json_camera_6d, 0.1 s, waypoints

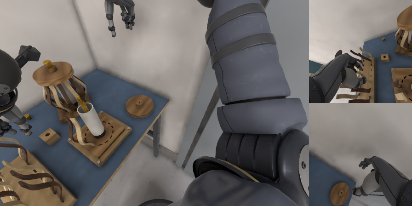R -124 -280 512, 0 68 74, 53 -62 57, 72, tips 15 3 125, 24 90 126, 7 90 125, -10 40 66, -21 39 59. L -347 72 345, -2 67 74, 100 3 0, 11, tips 15 -28 125, 15 -66 126, 6 -43 74, -10 -40 66, -22 -40 59. Base. Camera 569, 0 -68 -73
{"right": {"position": [-0.124, -0.280, 0.512], "rotation": [-0.848, -0.388, 0.361, 0.530, -0.624, 0.574], "gripper": 0.072, "thumb": [0.015, 0.003, 0.125], "index": [0.024, 0.090, 0.126], "middle": [0.007, 0.090, 0.125], "ring": [-0.010, 0.040, 0.066], "little": [-0.021, 0.039, 0.059]}, "left": {"position": [-0.347, 0.072, 0.345], "rotation": [0.024, -0.738, 0.674, 1.000, 0.031, -0.002], "gripper": 0.011, "thumb": [0.015, -0.028, 0.125], "index": [0.015, -0.066, 0.126], "middle": [0.006, -0.043, 0.074], "ring": [-0.010, -0.040, 0.066], "little": [-0.022, -0.040, 0.059]}, "base": [0.000, 0.000, 0.000]}

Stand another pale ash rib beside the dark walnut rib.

{"right": {"position": [-0.124, -0.280, 0.512], "rotation": [-0.850, -0.388, 0.357, 0.527, -0.626, 0.575], "gripper": 0.072, "thumb": [0.015, 0.004, 0.125], "index": [0.024, 0.090, 0.126], "middle": [0.007, 0.090, 0.125], "ring": [-0.010, 0.040, 0.066], "little": [-0.021, 0.038, 0.059]}, "left": {"position": [-0.355, 0.078, 0.338], "rotation": [0.183, -0.726, 0.663, 0.983, 0.145, -0.113], "gripper": 0.011, "thumb": [0.015, -0.028, 0.125], "index": [0.015, -0.066, 0.125], "middle": [0.006, -0.043, 0.074], "ring": [-0.010, -0.041, 0.065], "little": [-0.021, -0.039, 0.060]}, "base": [0.000, 0.000, 0.000]}
